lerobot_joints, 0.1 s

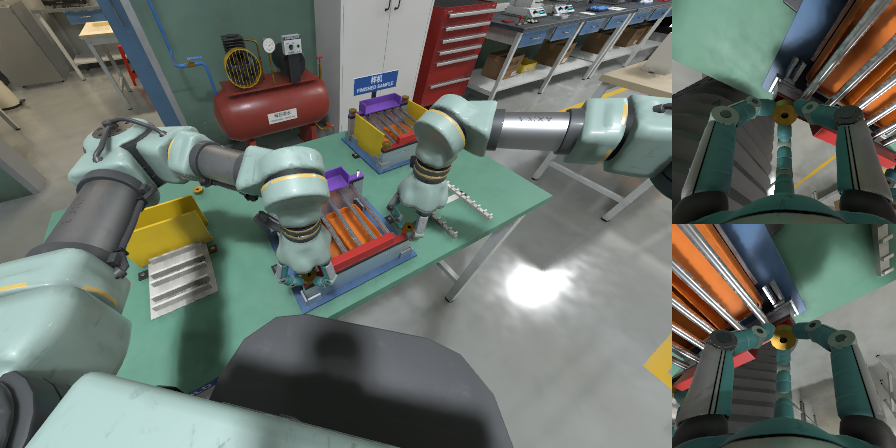R joints 103 23 -106 99 -107 92 -24, 492 -77 909, 0 1 -100, -35 -94 -1, 22, tips 0 -19 146, 17 9 145, -17 9 145. L joints 88 32 -84 138 -128 118 75, 332 114 904, 2 1 -100, 99 17 2, 22, tips 0 20 145, 17 -9 144, -16 -8 144. Torso joints 302. Base. Camera 103 16 1334, 65 13 -75, 19 -98 0
{"right_j1.pos": 103.5, "right_j2.pos": 23.1, "right_j3.pos": -105.5, "right_j4.pos": 99.4, "right_j5.pos": -107.1, "right_j6.pos": 92.5, "right_j7.pos": -23.7, "right_grip.pos": 16, "right_thumb_x.pos": 0.0, "right_thumb_y.pos": -19.4, "right_thumb_z.pos": 145.6, "right_index_x.pos": 16.8, "right_index_y.pos": 8.8, "right_index_z.pos": 145.0, "right_middle_x.pos": -16.6, "right_middle_y.pos": 8.8, "right_middle_z.pos": 145.2, "left_j1.pos": 88.0, "left_j2.pos": 32.3, "left_j3.pos": -83.8, "left_j4.pos": 137.6, "left_j5.pos": -128.3, "left_j6.pos": 117.6, "left_j7.pos": 75.4, "left_grip.pos": 16, "left_thumb_x.pos": 0.0, "left_thumb_y.pos": 20.4, "left_thumb_z.pos": 144.5, "left_index_x.pos": 16.7, "left_index_y.pos": -9.1, "left_index_z.pos": 144.2, "left_middle_x.pos": -15.8, "left_middle_y.pos": -8.3, "left_middle_z.pos": 144.3, "t1.pos": 301.6, "forward.pos": 0.0, "left.pos": 0.0, "turn_left.pos": 0.0}

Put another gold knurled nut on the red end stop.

{"right_j1.pos": 103.0, "right_j2.pos": 23.1, "right_j3.pos": -105.7, "right_j4.pos": 99.4, "right_j5.pos": -107.4, "right_j6.pos": 92.0, "right_j7.pos": -23.4, "right_grip.pos": 5, "right_thumb_x.pos": 1.0, "right_thumb_y.pos": 3.5, "right_thumb_z.pos": 132.6, "right_index_x.pos": -5.6, "right_index_y.pos": -7.9, "right_index_z.pos": 129.8, "right_middle_x.pos": 5.6, "right_middle_y.pos": -7.9, "right_middle_z.pos": 129.2, "left_j1.pos": 88.0, "left_j2.pos": 32.3, "left_j3.pos": -83.9, "left_j4.pos": 137.6, "left_j5.pos": -128.4, "left_j6.pos": 117.6, "left_j7.pos": 75.4, "left_grip.pos": 5, "left_thumb_x.pos": 0.0, "left_thumb_y.pos": 1.4, "left_thumb_z.pos": 134.6, "left_index_x.pos": -5.5, "left_index_y.pos": 5.5, "left_index_z.pos": 129.2, "left_middle_x.pos": 5.6, "left_middle_y.pos": 4.5, "left_middle_z.pos": 131.0, "t1.pos": 301.7, "forward.pos": -0.2, "left.pos": 0.0, "turn_left.pos": 0.0}
